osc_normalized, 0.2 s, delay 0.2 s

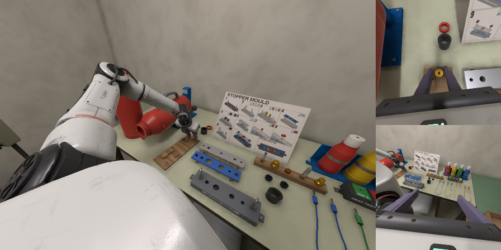R 165 -332 458, 71 46 -53, 52 -85 -4, 128. L 507 550 27, 41 17 -90, 40 -92 0, 38. Base. Head 54 35. Camera 122 71 546, 48 66 -57, 81 -59 0

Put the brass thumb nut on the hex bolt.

[0.000, 0.000, 0.000, 0.000, 0.000, 0.000, -1.00, 0.002, -0.003, 0.001, 0.000, 0.000, 0.000, 1.00, 0.000, 0.000, 0.000, 0.000, 0.000]
